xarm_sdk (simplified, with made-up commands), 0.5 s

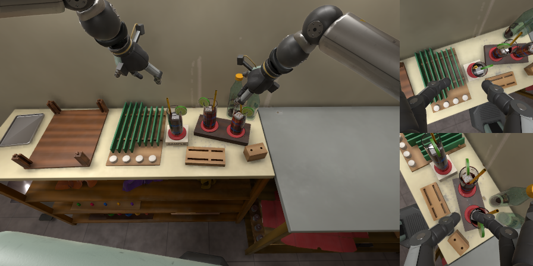R 661 -56 264, 21 43 -88, 95 -30 8, 18, tips 0 -19 145, 23 100 131, 0 17 147, -23 102 129. L 624 249 341, 41 -11 -90, -25 -97 0, 50, tips 0 35 145, 23 -103 129, 0 -33 147, -23 -103 129. Base. Head 8 52. Camera 131 10 722, 61 9 -79, 14 -99 0
right.set_servo_cartesian([661.2, -55.8, 264.2, 174.9, -28.0, 75.1])
right.set_gripper_position(124)
right.move_thumb(0.0, -18.8, 144.9)
right.move_index(23.0, 100.3, 131.3)
right.move_middle(0.0, 17.3, 146.6)
right.move_ring(-23.0, 102.4, 129.2)
left.set_servo_cartesian([623.5, 248.5, 341.2, 179.8, -25.3, -14.4])
left.set_gripper_position(338)
left.move_thumb(0.0, 34.6, 145.0)
left.move_index(23.0, -102.5, 129.1)
left.move_middle(0.0, -33.2, 146.8)
left.move_ring(-23.0, -102.6, 129.1)
base.move(0.0, 0.0, 0.0)
head.move(8.0, 52.0)

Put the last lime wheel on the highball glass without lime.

right.set_servo_cartesian([606.1, -181.7, 278.8, 175.4, -27.9, 75.1])
right.set_gripper_position(128)
right.move_thumb(0.0, -19.0, 144.8)
right.move_index(23.0, 103.1, 128.5)
right.move_middle(0.0, 17.2, 146.6)
left.set_servo_cartesian([623.3, 248.4, 341.4, 179.8, -25.4, -14.3])
left.move_thumb(0.0, 34.5, 145.1)
left.move_index(23.0, -102.9, 128.7)
left.move_middle(0.0, -33.3, 146.5)
left.move_ring(-23.0, -102.5, 129.3)
base.move(0.0, 0.1, 0.0)
head.move(8.2, 52.0)
